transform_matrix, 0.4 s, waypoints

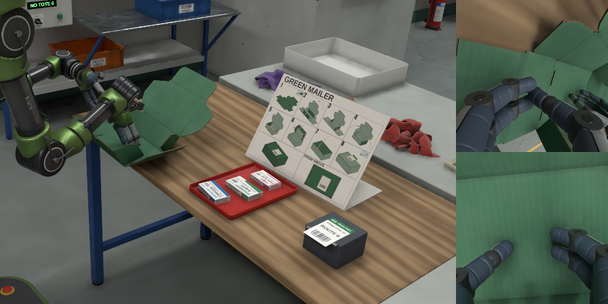R 543 -35 802, 22 -3 -97, -4 -100 2, 40, tips 0 -29 146, 12 28 146, -12 28 146. L 590 201 832, 15 -66 -73, 14 -72 68, 0, tips 0 4 144, 12 -4 146, -12 -4 146. Base. Camera -458 -1594 1748, 61 65 -46, 75 -65 7
right matrix: 0.974 -0.040 0.224 0.543 -0.035 -0.999 -0.025 -0.035 0.225 0.017 -0.974 0.802; gripper: 0.040; thumb: 0.000 -0.029 0.146; index: 0.012 0.028 0.146; middle: -0.012 0.028 0.146
left matrix: 0.978 0.140 0.154 0.590 0.208 -0.719 -0.663 0.201 0.018 0.681 -0.732 0.832; gripper: 0.000; thumb: 0.000 0.004 0.144; index: 0.012 -0.004 0.146; middle: -0.012 -0.004 0.146
base: 0.000 0.000 0.000

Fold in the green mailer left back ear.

right matrix: 0.974 -0.038 0.225 0.543 -0.038 -0.999 -0.007 -0.036 0.225 -0.002 -0.974 0.791; gripper: 0.043; thumb: 0.000 -0.029 0.145; middle: -0.012 0.033 0.150
left matrix: 0.903 0.147 0.405 0.703 0.396 -0.652 -0.647 0.200 0.169 0.744 -0.646 0.818; index: 0.012 -0.004 0.145; middle: -0.012 -0.003 0.145
